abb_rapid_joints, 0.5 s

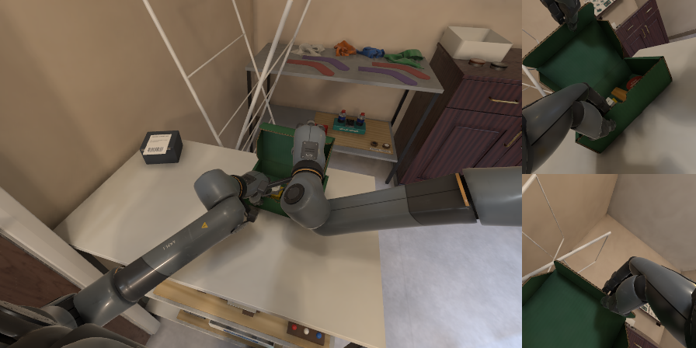R joints 92 35 -113 104 -13 -88 130, 626 63 1032, 86 8 -50, 50 5 87, 2, tips 16 38 123, 24 56 126, 6 55 124, -13 53 123. L joints 3 34 -27 124 13 -61 26, 538 149 852, 20 -8 -98, -93 30 -22, 0, tips 17 -43 122, 24 -58 126, 6 -55 124, -13 -51 121. Torso joints 627. Base. Head 17 45. Camera 125 24 1385, 68 21 -70, 29 -96 0
T_ROB_R: MoveAbsJ [92.1,34.6,-112.7,104.3,-13.4,-87.6,129.9], vmax, fine, tool0;
T_ROB_R: g_MoveTo 1.7;
T_ROB_R: Set_thumb [16.2,37.5,123.4];
T_ROB_R: Set_index [24.3,56.2,126.0];
T_ROB_R: Set_middle [5.6,55.3,124.1];
T_ROB_R: Set_ring [-13.1,53.2,122.5];
T_ROB_L: MoveAbsJ [3.4,34.4,-27.2,123.5,13.4,-60.8,26.3], vmax, fine, tool0;
T_ROB_L: g_MoveTo 0.0;
T_ROB_L: Set_thumb [17.2,-42.8,122.1];
T_ROB_L: Set_index [24.5,-58.1,125.8];
T_ROB_L: Set_middle [5.6,-54.9,124.4];
T_ROB_L: Set_ring [-12.9,-50.7,121.5];
Set_torso [626.7];
Set_base [0.0,0.0,0.0];
Set_head [17.1,44.8];

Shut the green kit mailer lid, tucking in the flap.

T_ROB_R: MoveAbsJ [96.3,39.9,-105.9,109.2,4.3,-76.8,120.2], vmax, fine, tool0;
T_ROB_R: g_MoveTo 32.6;
T_ROB_R: Set_thumb [17.2,20.7,123.5];
T_ROB_R: Set_index [26.6,78.4,124.0];
T_ROB_R: Set_middle [5.6,72.4,124.0];
T_ROB_R: Set_ring [-15.4,77.2,121.7];
T_ROB_L: MoveAbsJ [3.3,34.3,-27.6,122.4,13.7,-60.6,26.2], vmax, fine, tool0;
T_ROB_L: Set_thumb [18.4,-55.6,117.3];
T_ROB_L: Set_index [23.4,-43.9,120.7];
T_ROB_L: Set_middle [5.6,-50.3,121.9];
T_ROB_L: Set_ring [-12.8,-47.2,120.0];
Set_torso [624.7];
